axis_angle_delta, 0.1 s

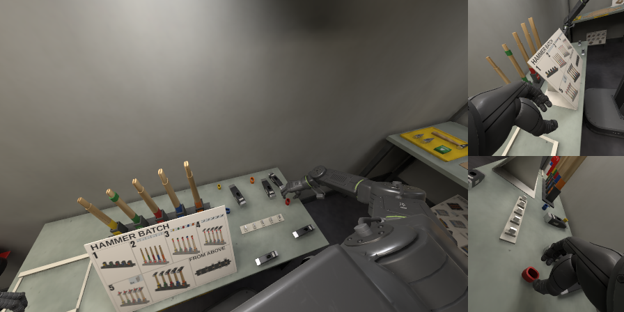R 392 -476 54, 0 0 -100, 56 83 0, 35, tips 13 16 104, 20 63 105, 5 63 105, -8 34 55, -18 32 50. L 341 442 236, -34 -18 -92, -57 82 4, 23, tips 13 -21 105, 20 -58 105, 5 -57 105, -8 -34 55, -18 -33 49. Base. Head -25 44. Camera 126 -35 764, 65 -31 -70, -43 -90 0

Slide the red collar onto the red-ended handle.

right position: -0.1 0.0 -0.5; rotation: 0.99 0.12 0.04 0.1; gripper: 3.4; thumb: 0.0 0.0 0.0; middle: 0.0 -0.1 0.0; ring: 0.0 0.0 0.1; little: -0.1 0.0 0.0
left position: 0.0 0.0 0.0; gripper: 2.3; thumb: 0.0 0.0 0.0; index: 0.0 0.0 0.0; middle: 0.0 0.1 0.0; ring: 0.0 0.0 0.0; little: 0.0 0.0 0.0
base: 0.0 0.0 0.0
